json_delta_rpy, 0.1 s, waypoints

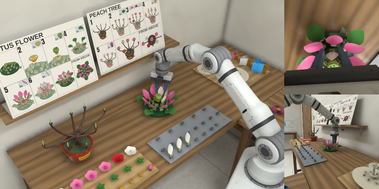R 690 -268 75, -1 0 -100, -98 -19 1, 36. Camera 59 990 1188, 40 -67 -63, -86 -52 1

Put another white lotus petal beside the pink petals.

{"arm": {"position": {"x": 0.1, "y": 0.0, "z": 10.7}, "rotation": {"roll": 0.0, "pitch": -0.1, "yaw": 0.0}}}
